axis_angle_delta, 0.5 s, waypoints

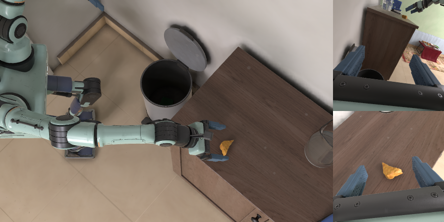R 655 -332 878, 79 -1 -61, -1 -100 0, 94. L 288 307 780, 67 -73 -7, -72 -68 14, 94. Camera 513 -704 2263, -2 34 -94, 100 -6 -4

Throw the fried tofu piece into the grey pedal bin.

right position: 1.9 -0.4 -5.8; rotation: 0.01 -0.11 0.99 4.9
left position: 0.0 0.0 0.0
